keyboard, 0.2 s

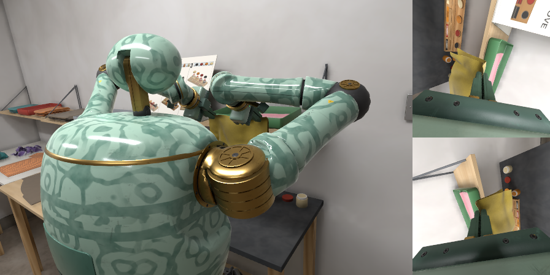R 149 203 863, 51 57 65, -36 82 -45, 2. L 2 206 977, 50 57 65, 35 -82 45, 2. Base. Camera 613, -2 28 96, 100 9 0

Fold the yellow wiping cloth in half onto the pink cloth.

R> d2 r24 w4 i1 l1 x2 L> d2 r24 w5 x2
